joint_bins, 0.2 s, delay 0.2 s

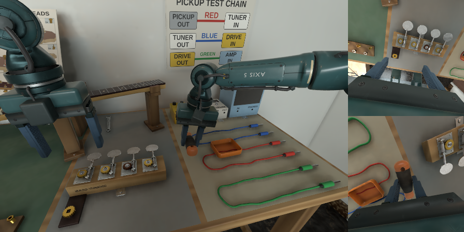R joints 120 38 -117 97 -62 74 -120, 474 -154 68, 0 14 -99, 17 98 14, 33. L joints 120 38 -92 105 -62 97 -111, 395 126 172, 0 -5 -100, 0 -100 5, 90. Torso joints 270. Base. Camera 118 -20 374, 85 -19 -49, -22 -97 0

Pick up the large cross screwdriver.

135 134 133 138 144 117 174 0 127 136 141 127 140 119 127 135 128 128 128 128
